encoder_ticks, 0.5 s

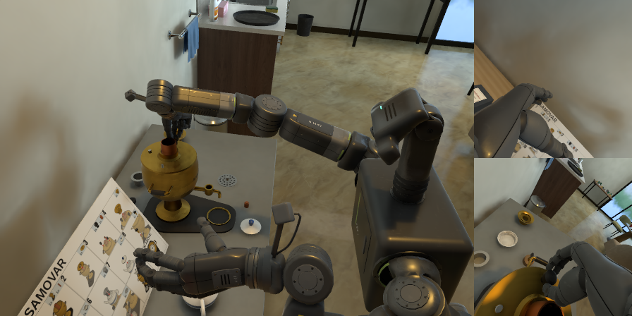R joints 112 12 -95 29 63 -113 104, 660 -311 285, 0 0 -100, -14 -99 0, 22, tips 14 28 124, 24 65 126, 6 66 125, -10 42 57, -21 42 51. L joints 67 46 -8 135 41 -97 117, 492 244 464, 73 -64 -24, -66 -75 0, 96, tips 15 12 123, 21 -106 124, 4 -106 125, -13 -107 122, -28 -104 102. Torso joints 195. Base. Camera 362 611 921, 8 -80 -60, -99 -14 6
3325,2190,962,2379,2759,758,3234,22,14,28,124,24,65,126,6,66,125,-10,42,57,-21,42,51,2810,2567,1959,3590,2514,943,3377,96,15,12,123,21,-106,124,4,-106,125,-13,-107,122,-28,-104,102,195,0,0,2048

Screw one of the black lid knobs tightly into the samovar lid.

3358,2390,955,2758,2781,911,3058,33,14,22,124,25,69,125,6,70,125,-10,41,58,-21,42,51,2808,2567,1959,3590,2513,944,3377,96,15,12,123,21,-106,124,4,-106,125,-13,-107,122,-28,-104,102,195,0,0,2048
